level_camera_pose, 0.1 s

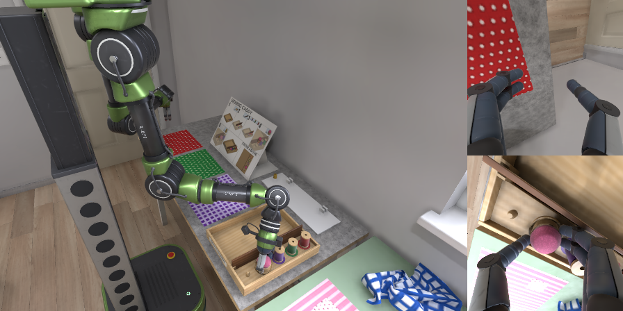R 103 778 538, -1 100 -1, 38 1 93, 44, tips 0 -31 145, 12 30 146, -12 30 146. L -405 700 1508, -11 93 36, -27 -38 88, 69, tips 0 44 146, 12 -43 146, -12 -43 146. Base. Camera 837, 0 56 83, 100 0 0
R526694384499600499538501593044t500500500i500500500m500500500 L399675627489593536473462588069t500500500i500500500m500500500 B500500500

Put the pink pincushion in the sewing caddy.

R526694384499600499538501593046i500501500m500501500 L399675627489593536473462588070t500500499
